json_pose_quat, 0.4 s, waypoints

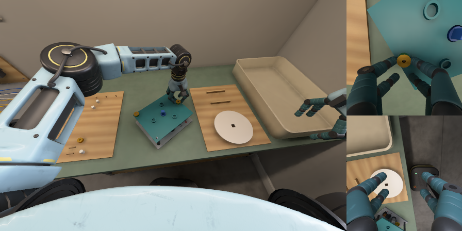R 314 -422 1038, 0 -1 -100, -100 -1 0, 63, tips 19 -40 131, 19 40 131, -19 40 131, -19 -40 131. L 527 -1 898, 1 1 -100, -30 95 1, 22, tips 18 18 132, 19 -20 132, -19 -17 131, -19 16 131. Base. Camera 123 1 1351, 55 3 -84, 4 -100 0
{"right": {"position": [0.314, -0.422, 1.038], "rotation": [0.002, 0.711, -0.703, 0.003], "gripper": 0.063, "thumb": [0.019, -0.040, 0.131], "index": [0.019, 0.040, 0.131], "middle": [-0.019, 0.040, 0.131], "ring": [-0.019, -0.040, 0.131]}, "left": {"position": [0.527, -0.001, 0.898], "rotation": [0.003, -0.150, 0.989, 0.005], "gripper": 0.022, "thumb": [0.018, 0.018, 0.132], "index": [0.019, -0.020, 0.132], "middle": [-0.019, -0.017, 0.131], "ring": [-0.019, 0.016, 0.131]}, "base": [0.000, 0.000, 0.000]}

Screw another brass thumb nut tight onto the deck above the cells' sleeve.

{"right": {"position": [0.315, -0.422, 1.038], "gripper": 0.064, "thumb": [0.019, -0.041, 0.131], "middle": [-0.019, 0.041, 0.131]}, "left": {"position": [0.527, -0.003, 0.898], "rotation": [0.003, -0.092, 0.996, 0.001], "gripper": 0.004, "thumb": [0.018, 0.007, 0.127], "index": [0.019, -0.004, 0.125], "middle": [-0.019, -0.004, 0.125], "ring": [-0.019, 0.002, 0.125]}}
